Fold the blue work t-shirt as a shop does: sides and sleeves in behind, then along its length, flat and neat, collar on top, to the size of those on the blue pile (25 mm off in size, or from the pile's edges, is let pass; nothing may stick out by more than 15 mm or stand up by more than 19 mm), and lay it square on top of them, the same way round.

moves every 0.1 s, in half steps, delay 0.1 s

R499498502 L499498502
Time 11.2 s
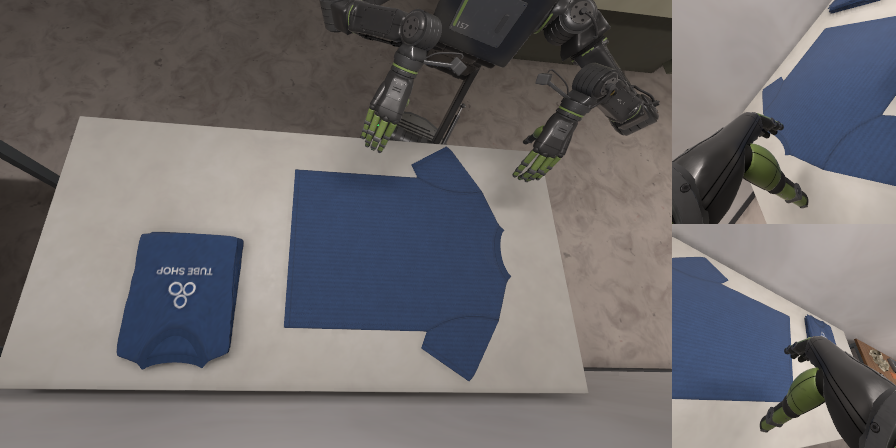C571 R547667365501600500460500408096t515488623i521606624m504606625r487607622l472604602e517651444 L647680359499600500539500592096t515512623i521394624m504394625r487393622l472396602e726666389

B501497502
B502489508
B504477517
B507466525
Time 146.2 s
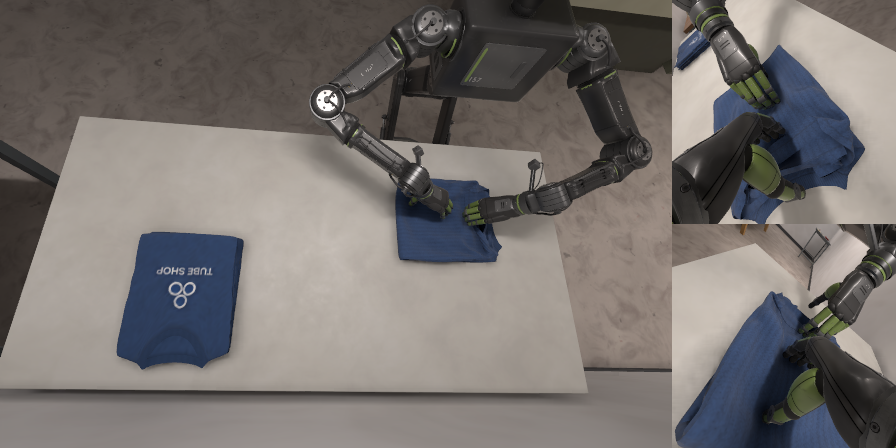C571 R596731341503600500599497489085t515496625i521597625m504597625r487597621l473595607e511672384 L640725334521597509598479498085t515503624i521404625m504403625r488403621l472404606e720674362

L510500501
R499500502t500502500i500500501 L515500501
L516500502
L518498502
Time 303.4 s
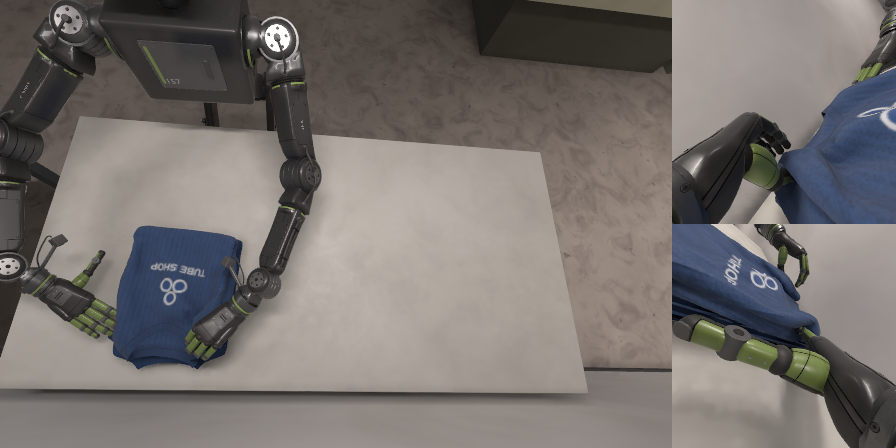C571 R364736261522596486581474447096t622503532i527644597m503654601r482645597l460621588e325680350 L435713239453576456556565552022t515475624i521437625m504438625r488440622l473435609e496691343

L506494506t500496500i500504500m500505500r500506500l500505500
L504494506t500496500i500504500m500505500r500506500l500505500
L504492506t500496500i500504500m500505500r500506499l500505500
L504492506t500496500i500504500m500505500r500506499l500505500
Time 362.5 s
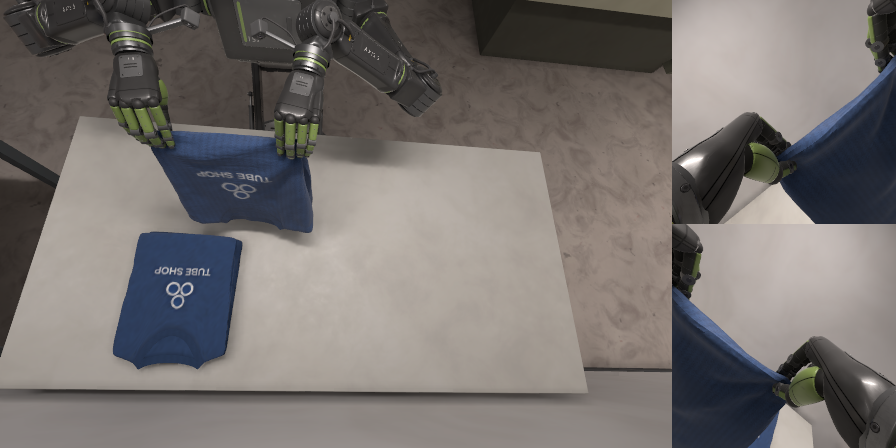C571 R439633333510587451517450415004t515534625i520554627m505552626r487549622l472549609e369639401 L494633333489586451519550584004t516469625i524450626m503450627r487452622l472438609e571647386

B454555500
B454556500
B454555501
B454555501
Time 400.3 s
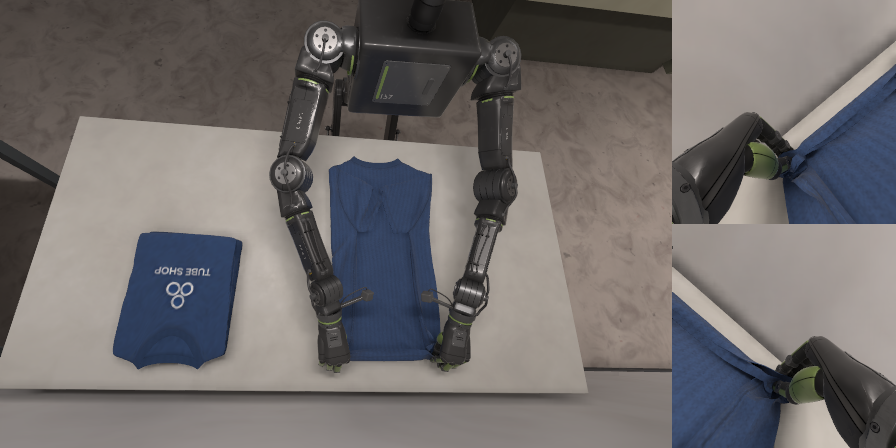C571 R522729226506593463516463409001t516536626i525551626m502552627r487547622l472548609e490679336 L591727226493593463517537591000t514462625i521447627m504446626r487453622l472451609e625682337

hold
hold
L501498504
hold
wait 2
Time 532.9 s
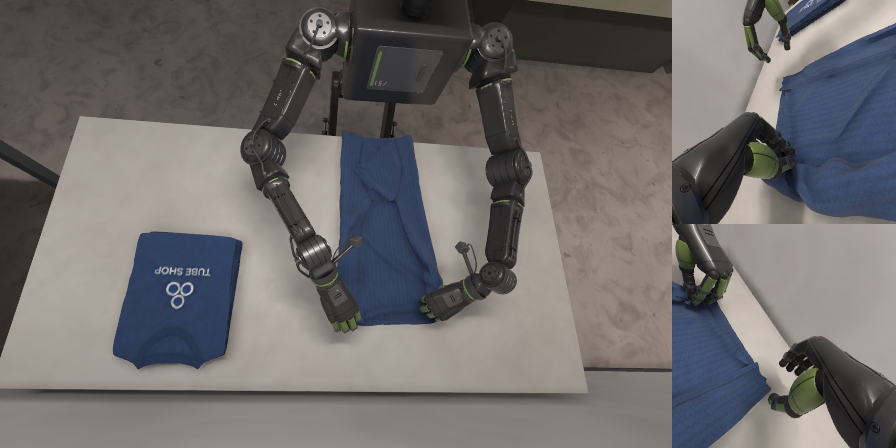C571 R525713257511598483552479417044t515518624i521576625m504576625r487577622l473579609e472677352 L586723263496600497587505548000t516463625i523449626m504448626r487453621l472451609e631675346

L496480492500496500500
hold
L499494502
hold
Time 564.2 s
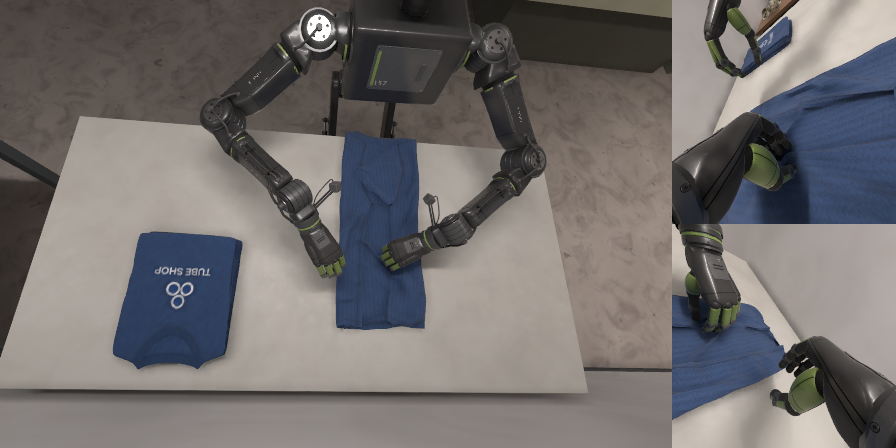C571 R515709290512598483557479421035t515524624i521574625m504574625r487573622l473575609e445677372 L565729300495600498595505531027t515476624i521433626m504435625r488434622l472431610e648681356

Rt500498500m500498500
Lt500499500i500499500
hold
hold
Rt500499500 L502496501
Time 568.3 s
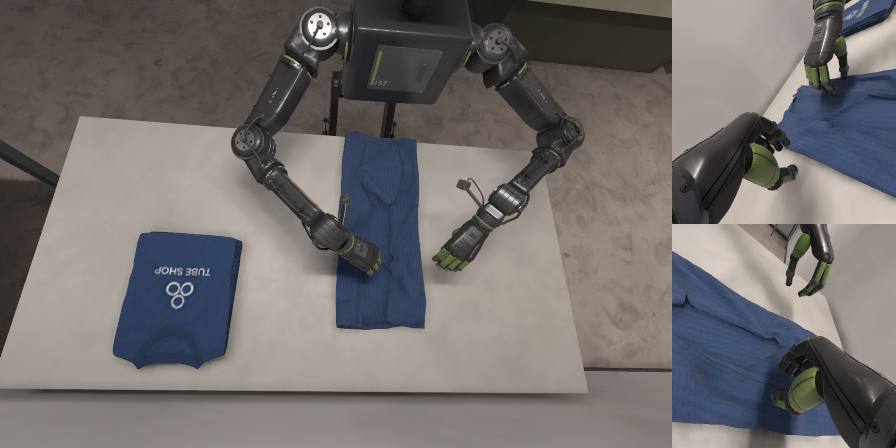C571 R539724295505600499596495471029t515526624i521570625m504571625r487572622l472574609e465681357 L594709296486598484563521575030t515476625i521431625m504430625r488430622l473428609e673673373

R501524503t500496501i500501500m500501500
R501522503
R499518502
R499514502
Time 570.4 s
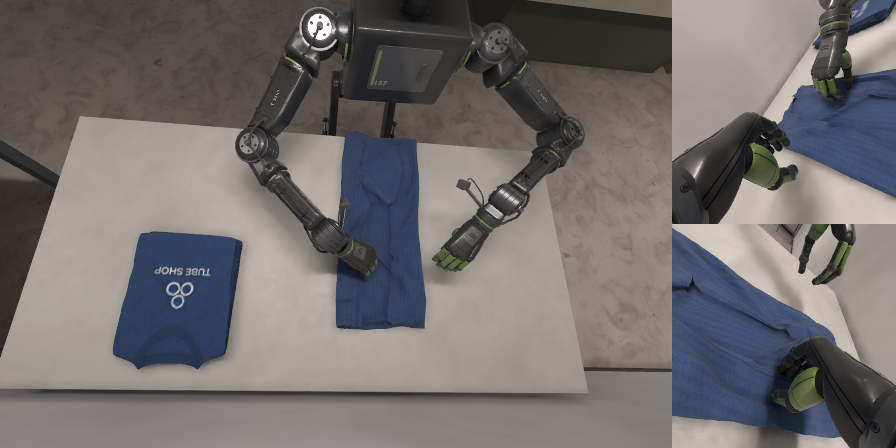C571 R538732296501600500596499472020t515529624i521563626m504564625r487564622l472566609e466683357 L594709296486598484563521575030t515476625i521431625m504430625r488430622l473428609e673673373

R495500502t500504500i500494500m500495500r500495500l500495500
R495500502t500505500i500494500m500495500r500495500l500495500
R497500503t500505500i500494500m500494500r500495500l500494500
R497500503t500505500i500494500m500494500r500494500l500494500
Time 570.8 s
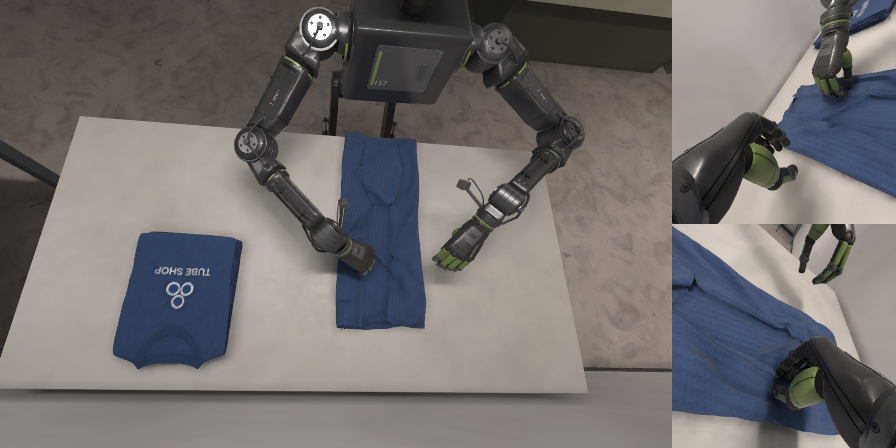C571 R537732296501600500596499472009t515533625i521557626m504557626r487557622l472559609e466683358 L594709296486598484563521575030t515476625i521431625m504430625r488430622l473428609e673673373

R495500502499500497500t500506500i500494500m500494500r500494500l501494500
Rt500506500i500493499m500494500r500494500l501494500
R497500503t500507499i500492498m500494499r500494500l500494500
R496502505t500507499m500494499r500495500l500495500
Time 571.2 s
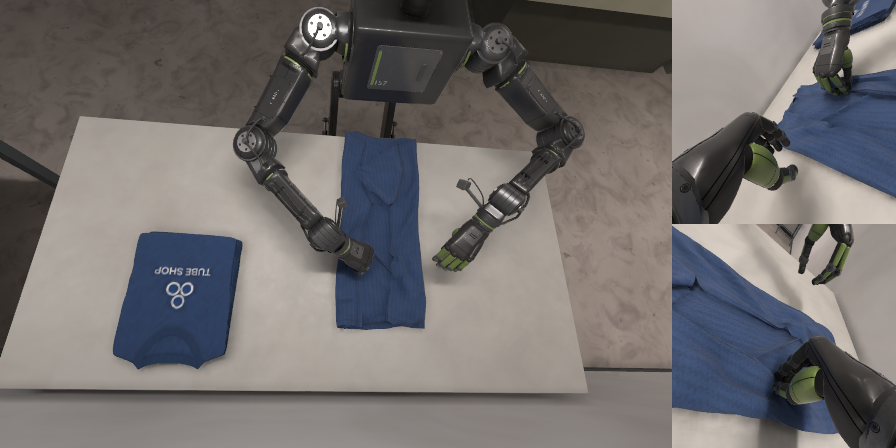C571 R537732296502600499596497472001t515536626i521552626m504552626r487550622l472552610e465683358 L594709296486598484563521575030t515476625i521431625m504430625r488430621l473428609e673673373

Rt501511497i499493498m501496498
R497502503t501518494i499490496m501495497
Rt502524491i499487495m501493496
hold
hold
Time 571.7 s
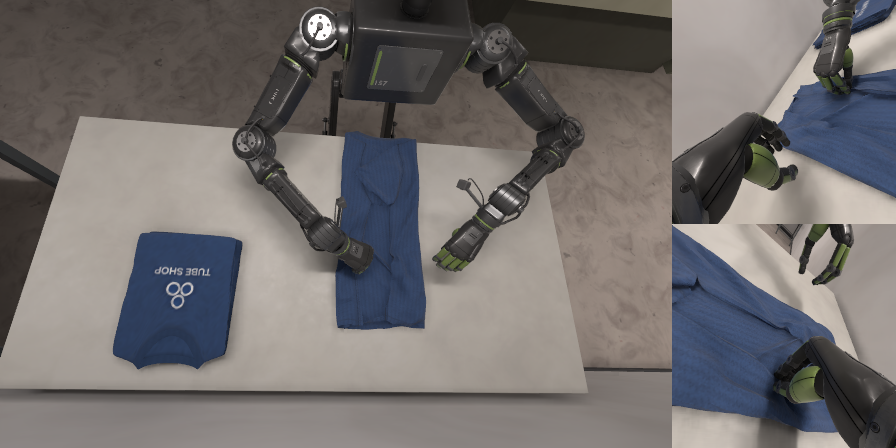C571 R537732296503600499596497472000t516537626i523552626m504552627r487547622l472549610e465684358 L594709296486598484563521575030t515476625i521431625m504430625r488430622l473428609e673673373

R499494502500502500500
R501486503
R503478503499502497500
R504474501499504496500
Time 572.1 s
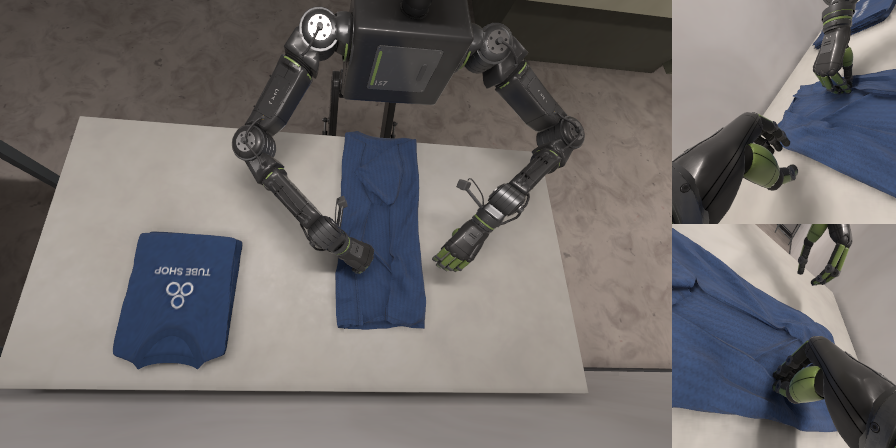C571 R537730297503600499596497472000t516537626i523551626m504552627r487547622l472549610e464683358 L594709296486598484563521575030t515476625i521431625m504430625r488430622l473428609e673673373

R504474501499504497500
R504478501499502497500
R503486503
R501494503
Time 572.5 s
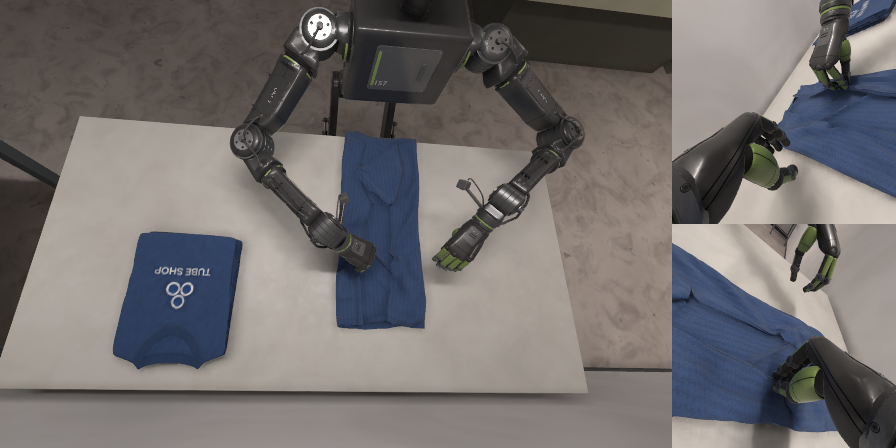C571 R538726296505600498595495469000t516537626i523551626m504552627r487547622l472549609e463682358 L594709296486598484563521575030t515476625i521431625m504430625r488430621l473428609e673673373

hold
hold
L487504500501504498500t500494500i500505500m500504500r500505500l500505500
L476510496503508497500
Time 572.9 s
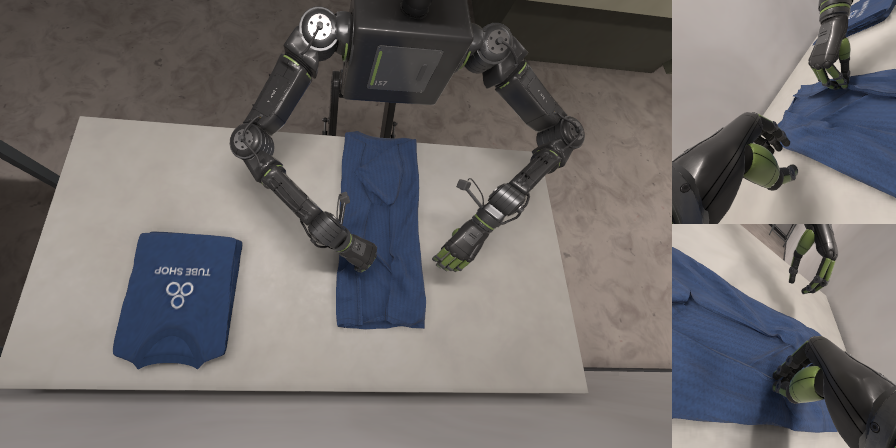C571 R538725297505600498595495469000t516537626i523551626m504552627r487547622l472549609e463682358 L593710296487598484564521574028t515474625i521432626m504431625r488431622l473429609e672673372

R499498502500502500500 L470514496506510496500t500494500i500506500m500504500r500505500l500505500
L468518495504510495500t500495500i500505500m500504500r500505500l500504500
L464520494504512495500i500504500m500504501r500504500l500504500
L464522494506514494500t500500499i500501500m500502501
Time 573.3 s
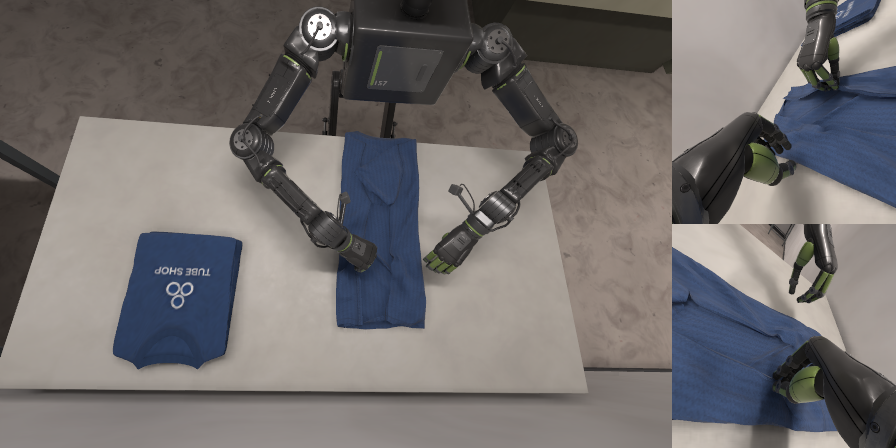C571 R538725297505600498595495469000t516537626i523551626m504552627r487547622l472549609e463682358 L586714294489599489570515569014t515467625i521439626m504437625r488438622l472435609e666675366

L466524494506514494500t500495498i500503499m500501499
L467526497505514493500t499500500i500501500m500502500e467504473
R499498502 L469528498504514495500t500500501m500502500e468504476
L472528496504512495500t500502501e469504479
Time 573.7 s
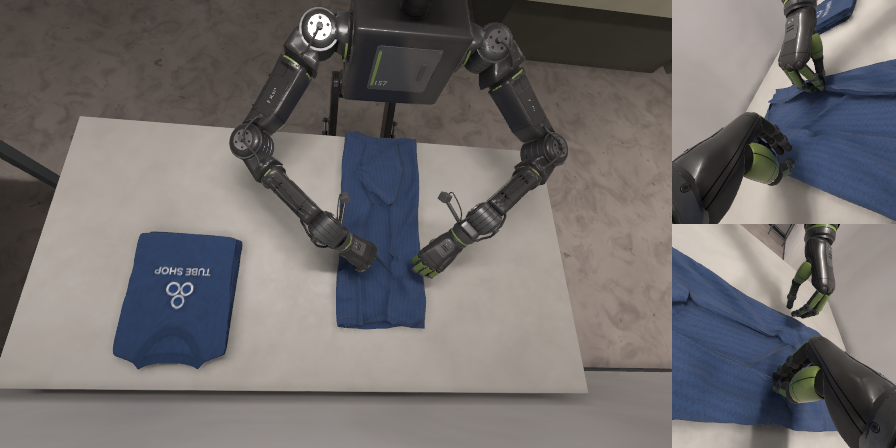C571 R538725297505600498595495469000t516537626i523551626m504552627r487547622l472549610e463682358 L579720293493600495578509562012t515466624i521440625m504439626r488439621l472437609e659676360

L479528499504510495500e472510484
L485526501501508496500e478512490
L490526503
L495524502500500500500
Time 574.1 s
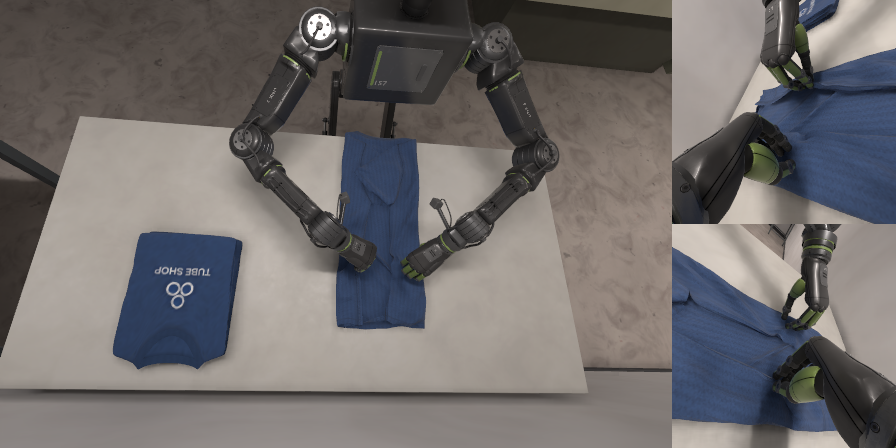C571 R538725297505600498595495469000t516537626i523551626m504552627r487547622l472549609e463682358 L576727292496600497582505557012t515467624i521440626m504440625r488439621l472437609e654678358

L497520503
L499516502
hold
hold
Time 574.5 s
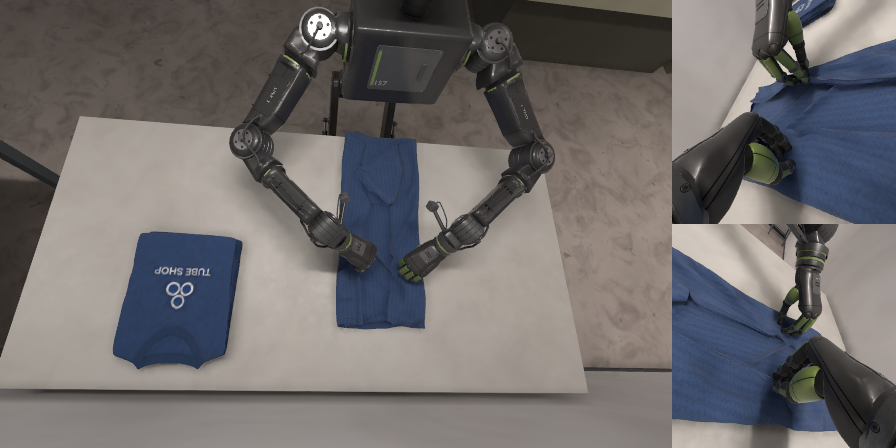C571 R538725297505600498595495469000t516537626i523551626m504552627r487547622l472549609e463682358 L575730292496600497582505557012t515467624i521440626m504440625r488439621l472437609e654680358

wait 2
R497496501t501521492
R493494502t501518494i497490496m500493497
R489494502t500516495i497491497m500494497
R487492502t500515495i497493497
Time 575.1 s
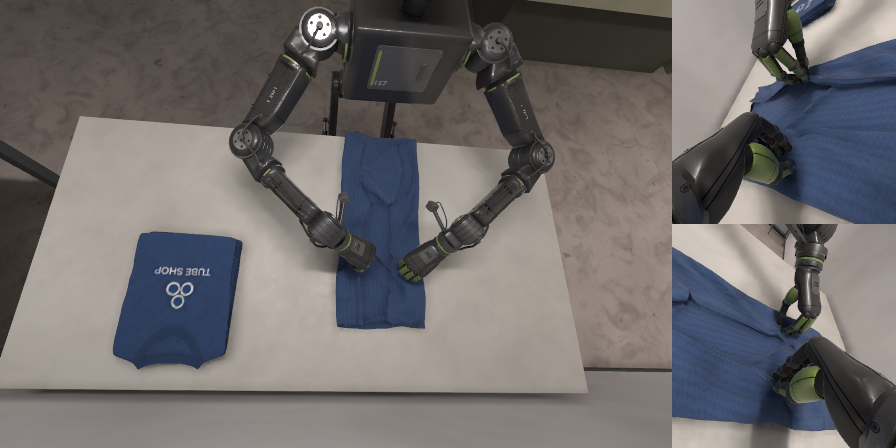C571 R537725297505600498595495469000t516536626i523550625m503552627r487547622l472549609e462681359 L576730292496600497582505557012t515467624i521440626m504440625r488439621l472437609e654680358

R487492502t500514496
R487492502t501513496i499493497m501496498
R489494500t501512497
R491494501t500511497
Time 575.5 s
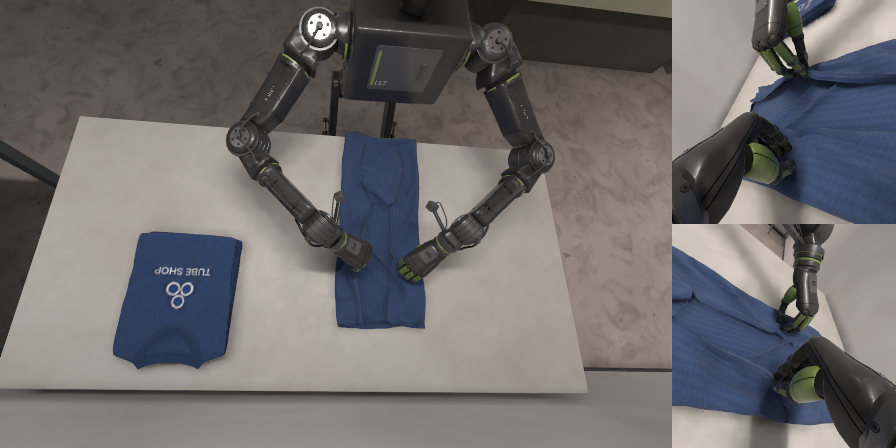C571 R534724296505600498595495469000t515537626i521551626m504551626r487547622l472549609e461681360 L576730292496600497582505557012t515467624i521440626m504440625r488439621l472437609e654680358

hold
Rt500510497i499493498
hold
Lt499500500
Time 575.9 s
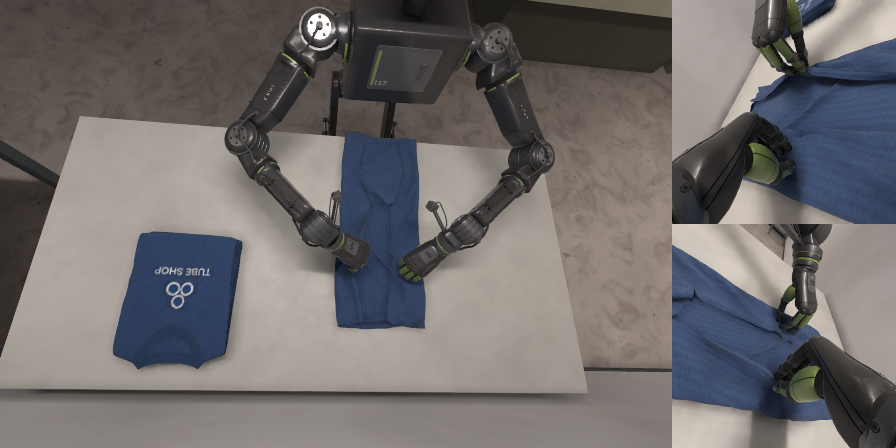C571 R533723296505600498595495469000t515537626i522551626m504551626r487547622l472549609e460681360 L576730292496600497582505557012t515467624i521440626m504440625r488439621l472437609e654680358

hold
hold
R504492501t500512496i499493497 L501492503
R506486502t501517494i499490496m500495497 L501482503
R509484503t502523492i498487495m501493497 L500474500499500502500
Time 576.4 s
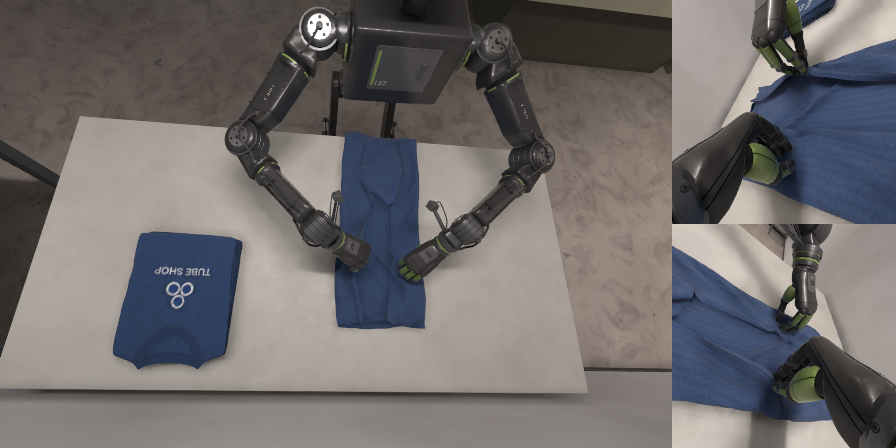C571 R534722296505600498595495469000t515537625i522551626m504550626r487547622l472549609e461680359 L576729292496600497582505557012t514467624i521440626m504440625r488439621l472437609e654679358

R512484502 L499470502t501500500
R515488501 L501468503497498501500
R516492502 L506464500497494503500
R523500502 L524460498496486505500
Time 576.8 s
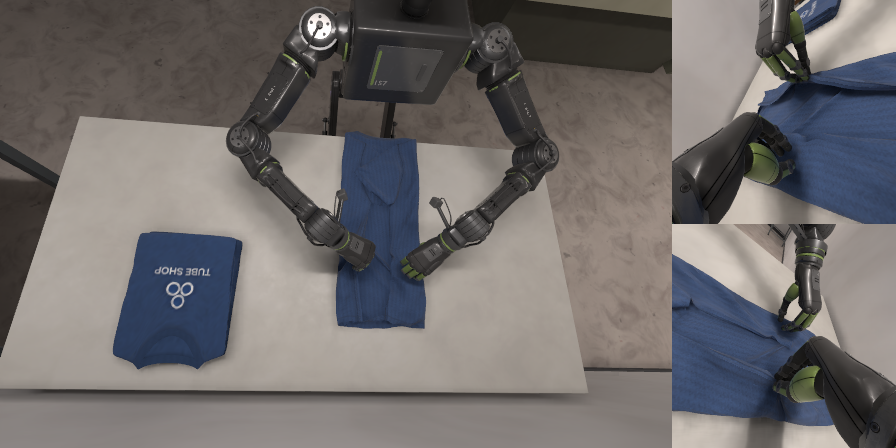C571 R537720296505600498595495469000t515537626i520551626m505550626r487547622l472549609e462680358 L576722292494600495580508559012t515467624i521440626m504440625r488439621l472437609e656677359

R527504501e517498489 L543458498496478505500
R529508502 L556460497496476505500
R525512502 L559462495494476506500
R520516503 L552470497494480506500
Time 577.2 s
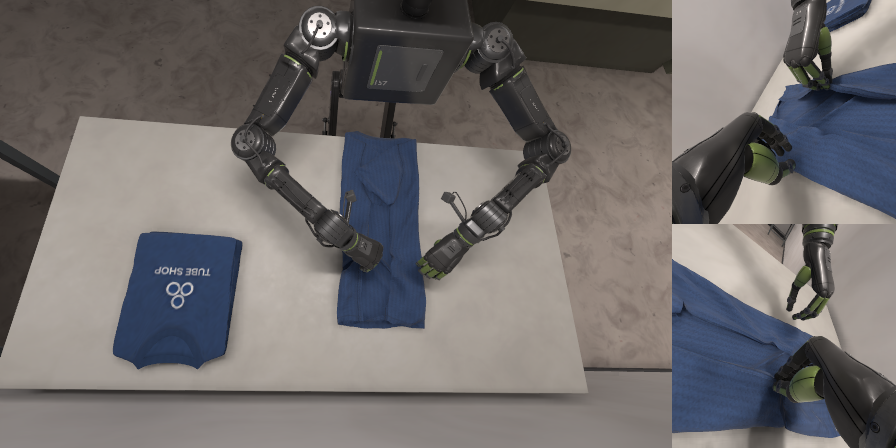C571 R543722296505600498595495469000t515537626i520551626m505550626r487547622l472549609e466680356 L587714291491599490568513572012t515467624i521440626m504440625r488439621l472437609e664674364

R516514502 L539476499494482504500
R512516502 L530482498495484502500
R508516503 L526486499494486504500
R506516502 L519488500494488504500
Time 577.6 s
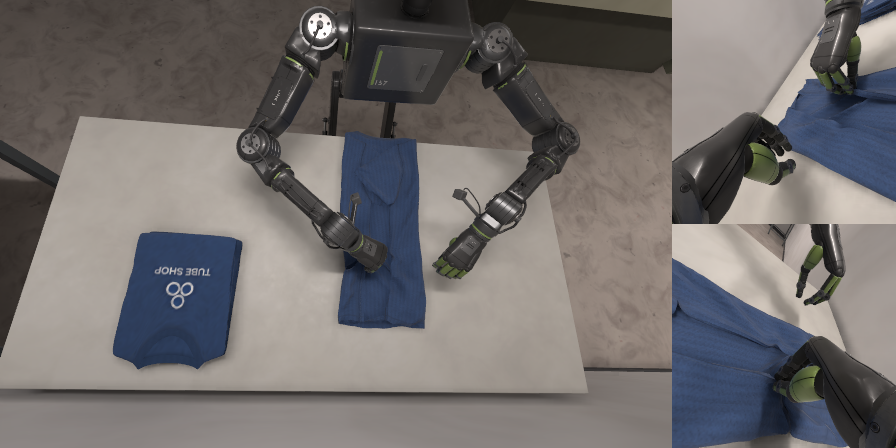C571 R546727296505600498595495469000t515537626i520551626m505550626r487547622l472549609e468682356 L595710290488598484557520579012t515467624i521440626m504440625r488439621l472437609e670674369

R504514501 L515492501497490503500
L506496500
R499500502
hold
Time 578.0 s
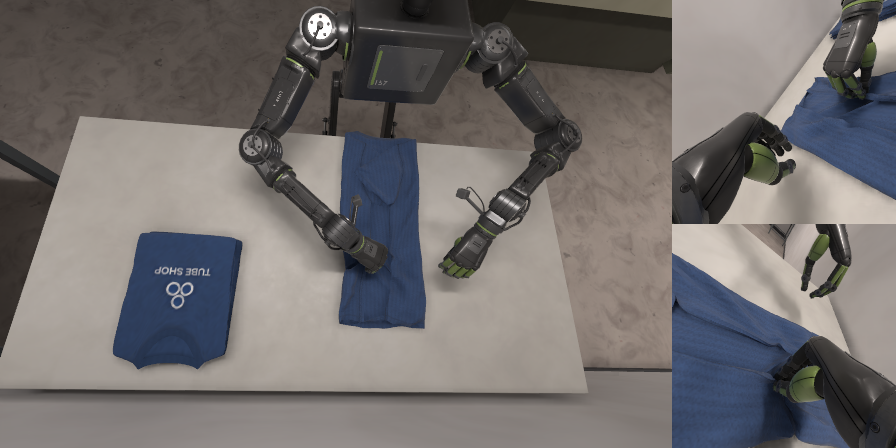C571 R546728296505600498595495469000t515537626i520551626m505550626r487547622l472549609e469683356 L597709289488598483555521581012t515467624i521440626m504440625r488439621l472437609e671674371

L499496502
hold
R499500502
R499502502
R501506503
R501506503
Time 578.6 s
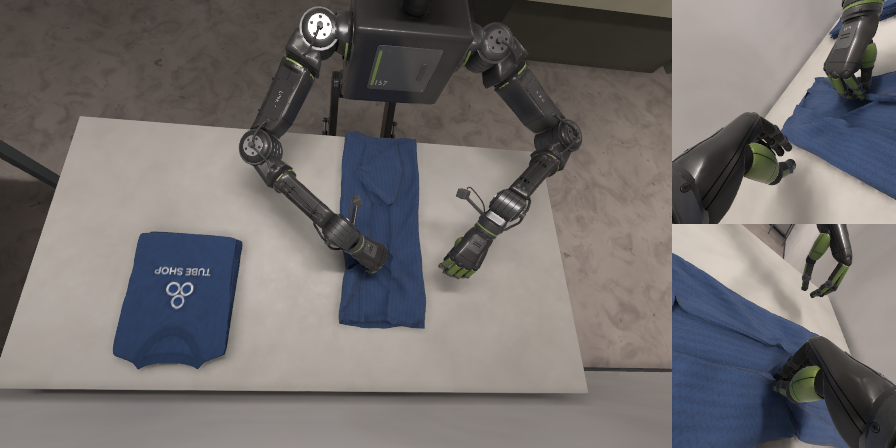C571 R546729296505600498595495469000t515537626i520551626m505550626r487547622l472549609e469683356 L597709289488598483555521581012t515467624i521440626m504440625r488439621l472437609e671674371

R501506503
hold
hold
hold
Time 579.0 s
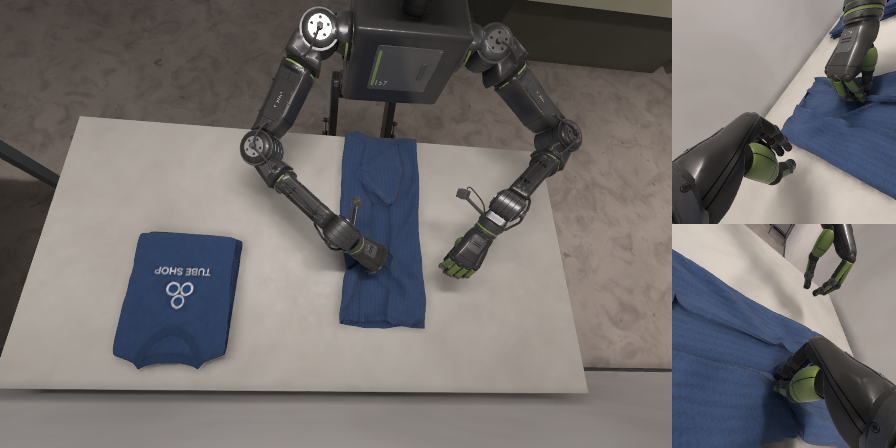C571 R547731296505600498595495469000t515537626i520551626m505550626r487547622l472549609e469684356 L597709289488598483555521581012t515467624i521440626m504440625r488439621l472437609e671674371

Rt502521492i500489496m500496497r500502500l499502500 Lt500509500i500491500m500491500r500491500l500491500
Rt500503498i501505501m499510501r499511502l496512503 Lt500521500i500480500m500481500r500484500l499484501
Rt500479500i501527502m499526502r498529502l496529502 Lt500527500i500473500m500476500r500478501l498475500
Rt500467499i500538500m500535500r498539499l500535499 Ll500481499
Rt500469499m500525498r500529498l504527497 Lm500489500r500487500l502490498
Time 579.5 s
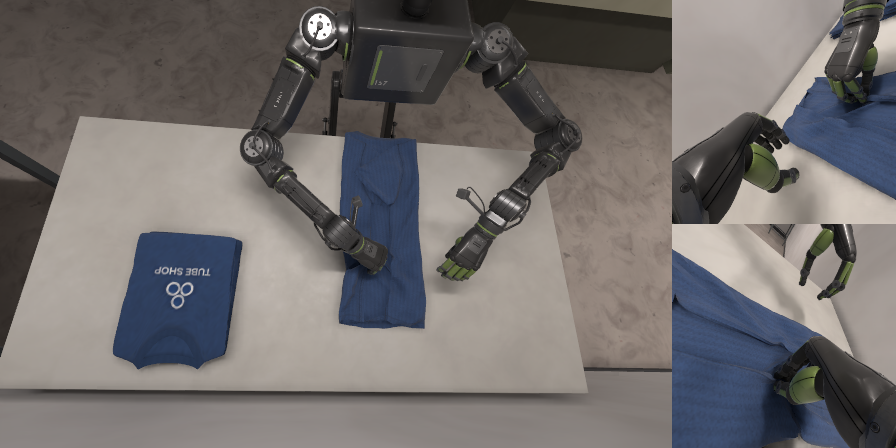C571 R547730296505600498595495469024t515528626i521565628m504568628r486567624l468569612e469684356 L597709289488598483555521581057t515489625i521417626m504418626r487419622l471414610e671674371

Rt500484498r502514498l503515497 Lr500493499l502497499
Rt500495499m500506499r502505499l503505498 Ll501500500
Rm500504500l501503499 Ll500499500
hold
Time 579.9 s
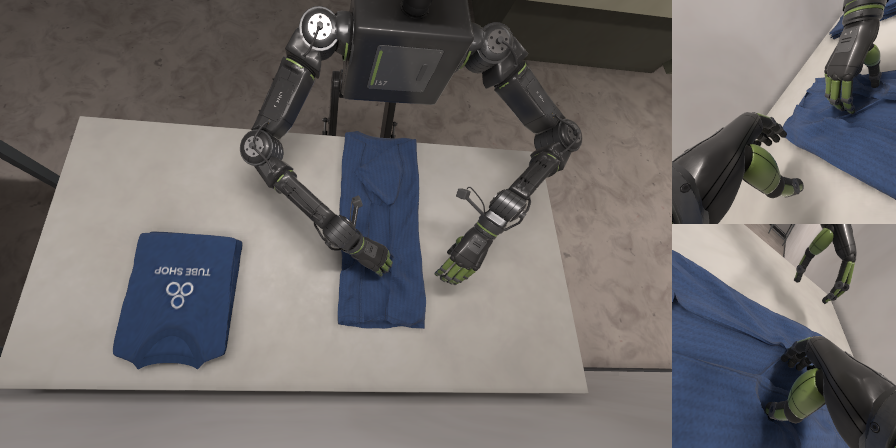C571 R547730296505600498595495469068t515505624i521589626m504587625r487589622l472590609e469684356 L597709289488598483555521581069t515496624i521411626m504411626r487410622l473409609e671674371

Rl500501500
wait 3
R497496501
hold
R497494501
